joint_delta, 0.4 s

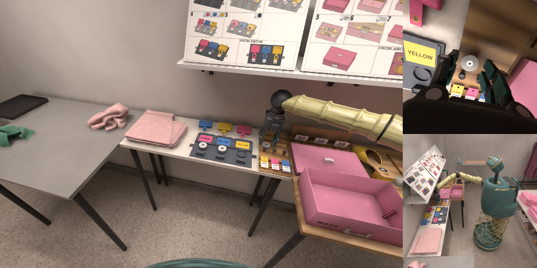R joints 93 51 81 95 92 84 -125, 795 -298 57, -1 0 -100, -19 -98 0, 55. Torso joints 600. Base. Camera 135 4 638, 76 5 -65, 6 -100 0

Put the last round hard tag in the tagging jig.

R491500493501493486502500
